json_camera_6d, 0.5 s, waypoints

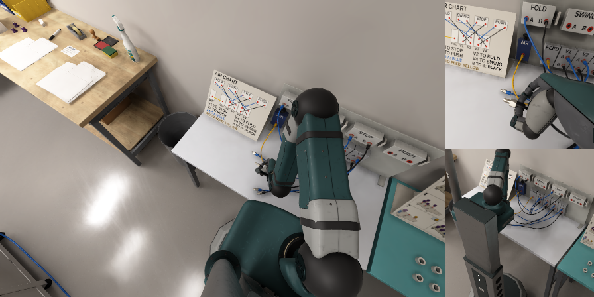R 184 92 945, -46 14 88, 64 -64 43, 2, tips 16 34 106, 18 58 107, 6 45 63. Base. Camera 1846, 0 -44 -90
{"arm": {"position": [0.184, 0.092, 0.945], "rotation": [-0.621, -0.757, -0.202, 0.636, -0.638, 0.433], "gripper": 0.002, "thumb": [0.016, 0.034, 0.106], "index": [0.018, 0.058, 0.107], "middle": [0.006, 0.045, 0.063]}, "base": [0.000, 0.000, 0.000]}

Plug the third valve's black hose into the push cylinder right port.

{"arm": {"position": [0.295, 0.108, 0.873], "rotation": [-0.327, -0.943, -0.055, 0.858, -0.321, 0.402], "gripper": 0.000, "thumb": [0.017, 0.047, 0.099], "index": [0.021, 0.045, 0.099], "middle": [0.007, 0.045, 0.063]}, "base": [0.000, 0.000, -0.001]}
